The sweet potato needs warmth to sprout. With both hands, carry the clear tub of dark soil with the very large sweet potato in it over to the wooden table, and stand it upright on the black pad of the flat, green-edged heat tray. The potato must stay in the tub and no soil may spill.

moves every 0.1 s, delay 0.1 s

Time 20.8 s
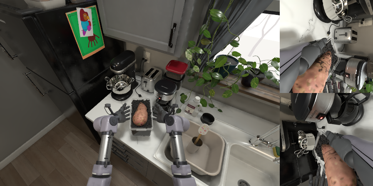C546 R510653364407497537522576561029t556604574i530643597m505652604r480645597l456622585e540642249 L490653364594498535521423439029t556396575i530357597m505348604r480355597l456378585e457641249 E500546

Rm500494505 Lm500505505r502522518 B495500500
Rm500495505l505480517 L524485504m500505505l505521516 B494500500
B493500500
Rm500494506 Lm500504504r503523518 B493500500
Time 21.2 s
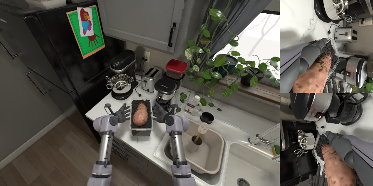C546 R510653364407497537522576561029t556604574i530643597m505652603r480645597l456623585e540642249 L490653364594498535521423439029t556396575i530357597m505348604r480355597l456378585e457641250 E500546

Rm500495505 B492500500
Lm500504504r503523518 B492500500
B491500500
Rr503474520 Lm500503504l505521517 B491500500
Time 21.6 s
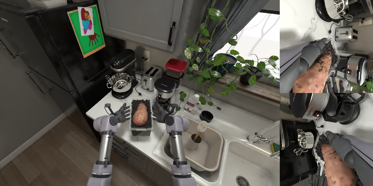C546 R509653364407497536522576561029t556604574i530643597m505652603r480645597l456623585e540642248 L490653364594498535521423439029t556396575i530357597m505348603r480355597l456378585e457641249 E500546

Rm500496505l505479517 Lm500503504r503523519 B490500500
Lm500503504r503524519 B490500500
Rm500496504r503474521 Lm500504504r503524520 B490500500
Rm500496504 B490500500
